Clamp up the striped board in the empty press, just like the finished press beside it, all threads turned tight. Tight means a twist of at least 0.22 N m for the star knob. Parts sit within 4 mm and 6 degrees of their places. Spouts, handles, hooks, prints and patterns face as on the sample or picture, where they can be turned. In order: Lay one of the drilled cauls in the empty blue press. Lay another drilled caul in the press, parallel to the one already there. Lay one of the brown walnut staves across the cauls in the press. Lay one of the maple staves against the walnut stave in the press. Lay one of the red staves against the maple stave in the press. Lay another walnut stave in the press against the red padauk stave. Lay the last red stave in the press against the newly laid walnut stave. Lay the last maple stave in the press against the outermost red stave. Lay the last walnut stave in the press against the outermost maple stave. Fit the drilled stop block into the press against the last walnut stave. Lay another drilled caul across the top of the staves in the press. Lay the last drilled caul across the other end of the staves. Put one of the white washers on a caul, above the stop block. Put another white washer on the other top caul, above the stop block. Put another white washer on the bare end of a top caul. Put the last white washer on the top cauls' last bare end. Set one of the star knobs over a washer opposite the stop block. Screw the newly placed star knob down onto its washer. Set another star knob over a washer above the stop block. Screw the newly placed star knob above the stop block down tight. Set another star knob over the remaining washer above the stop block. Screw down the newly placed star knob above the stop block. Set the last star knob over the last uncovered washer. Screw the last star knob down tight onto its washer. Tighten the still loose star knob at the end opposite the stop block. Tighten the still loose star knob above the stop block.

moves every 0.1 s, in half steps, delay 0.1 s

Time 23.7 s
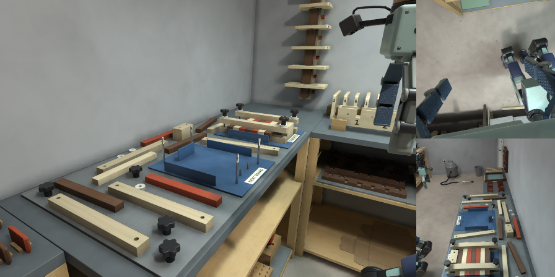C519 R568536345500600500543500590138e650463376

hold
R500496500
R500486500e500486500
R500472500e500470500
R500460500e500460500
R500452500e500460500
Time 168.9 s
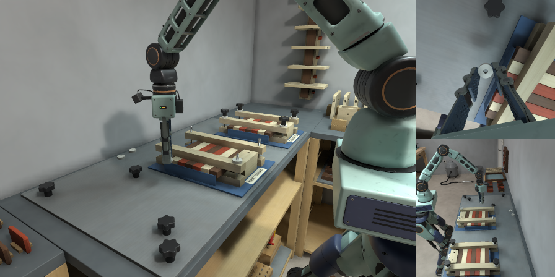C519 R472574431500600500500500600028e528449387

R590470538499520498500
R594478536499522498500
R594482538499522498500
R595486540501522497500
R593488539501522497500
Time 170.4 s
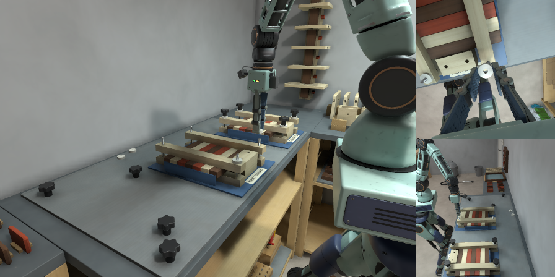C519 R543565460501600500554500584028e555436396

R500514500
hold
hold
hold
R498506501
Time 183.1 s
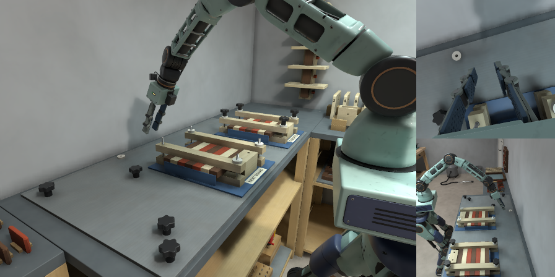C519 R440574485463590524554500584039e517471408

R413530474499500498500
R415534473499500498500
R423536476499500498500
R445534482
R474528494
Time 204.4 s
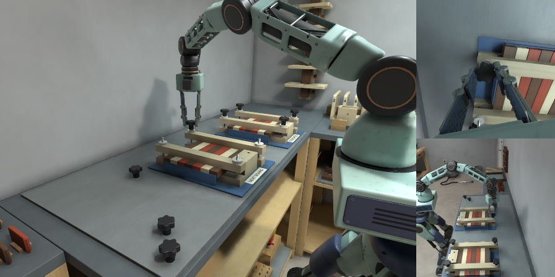C519 R482570499501600500596499471035e520480423

R500500500500604500500
R500502500500604500500
R500502500500604500500
R500502500500602500500
R500502500500602500500
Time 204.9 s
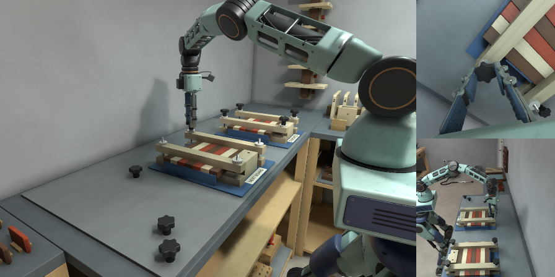C519 R482570499501600500520500402035e516484420

R500502500500602500500
R500502500500604500500
R500502500500604500500
R500502500500596500500e486516493
R500502500500560500500
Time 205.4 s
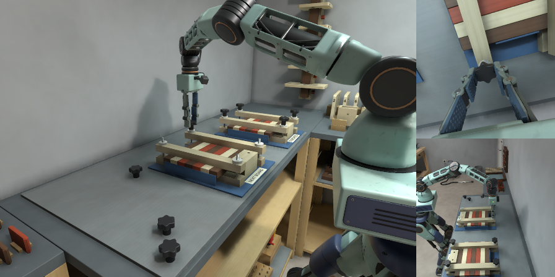C519 R482570499500600500431500428035e514487418

R500502500500522500500
hold
hold
R500502500500496500515
R500502500500490500500
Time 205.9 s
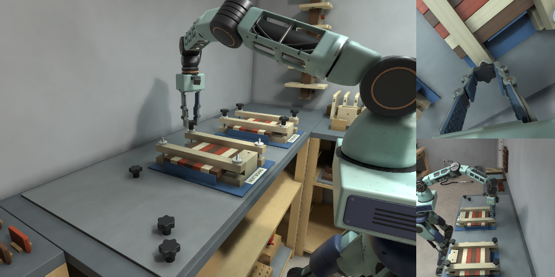C519 R482570499500600500419500441035e513487418

R500500500500474500500
R501498502500456500500
R500498500500430500500
R500500500500406500500
R500500500500396500500
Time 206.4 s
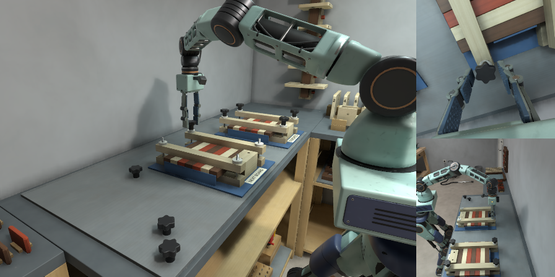C519 R482570499500600500452500412050e515485419

R500500500500392500500
R500500500500394500500
R500500500498394501500e509494505
R500498500498392501500
R500500500500394500500
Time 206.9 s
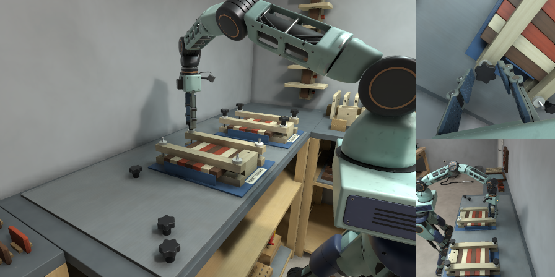C519 R482570499501600500549499413050e517483421

R500500500500394500500
R500500500500394500500
R500500500500394500500
R500500500500394500500
R500500500500394500500
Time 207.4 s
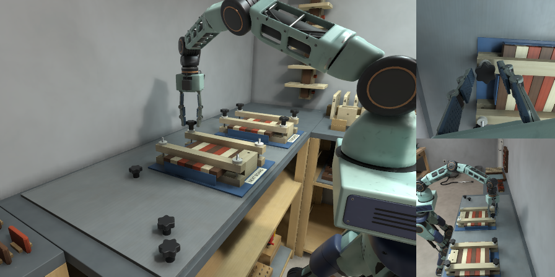C519 R482570499501600500599499485050e521480423

R500500500500394500500
R500498500500394500500
R500500500500392500500e512494508
R500500500500394500500
R500500500500394500500
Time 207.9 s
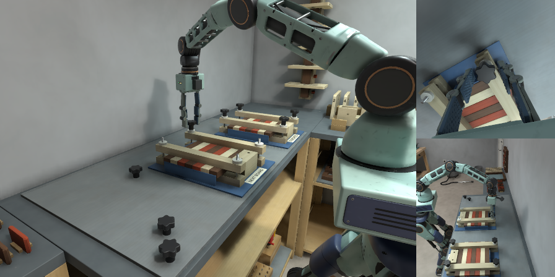C519 R482570499501600501565499576050e525477425

R500498500500392500500
R500500500500394500500
R500502500500394500500
R500500500500394500500
R500500500500394500500
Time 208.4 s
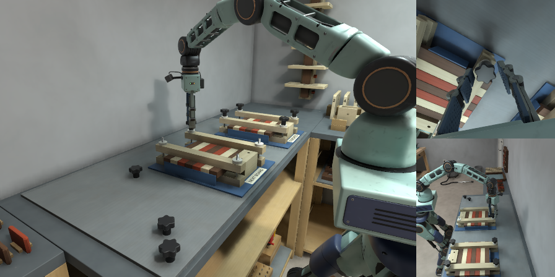C519 R482570499500600500470500595050e529475429

R500498500500396500500e509498507
R500500500500394500500
R500500500500394500500
R501500502500392500500
R500500500500398500500
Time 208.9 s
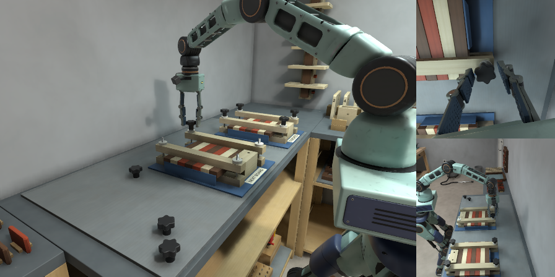C519 R482570499500600500401500515050e534475433

R499500498500416500500
R500500500500436500500
R500500500500444500500
R500500500500450500500e520504517
R500500500500472500500
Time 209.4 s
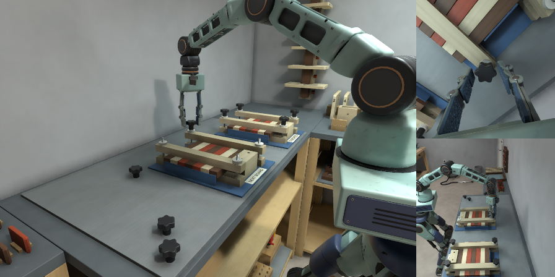C519 R482570499500600500412500452050e536475435

R501500502
hold
R500500500500500500500
R500500500
R500500500500500500460
R500500500500504500460
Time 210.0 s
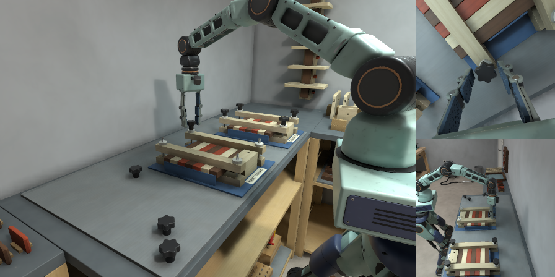C519 R482570499500600500419500441050e539476437

R500500500500510500460
R499500498500526500461
R500500500500546500500
R500500500500574500500
R500500500500598500500
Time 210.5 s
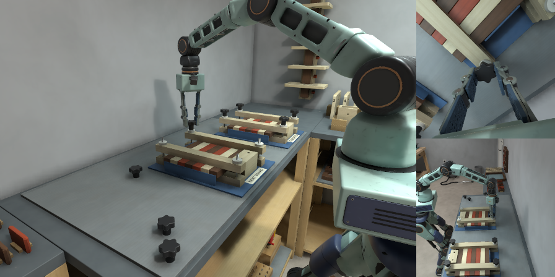C519 R482570499500600500409500458035e538476436

R500500500500606500500
R500500500500606500500
R500500500500606500500
R500500500500608500500
R498500501500606500500
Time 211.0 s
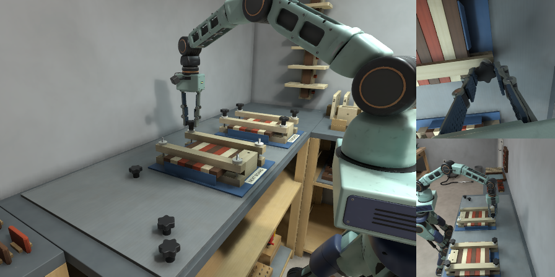C519 R482570499500600500414500552035e534475433

R498500501500606500500
R498500501500606500500
R498500501500606500500
R498502501500608500500
R498502501500608500500
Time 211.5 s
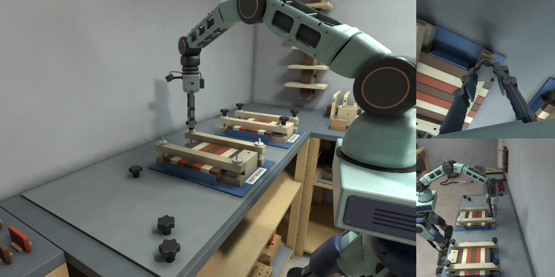C519 R482570499500600500508500600035e529476429

R498502501500608500500
R498502501500606500500
R498502501500606500500
R498502501500608500500
R498502501500608500500e479510487
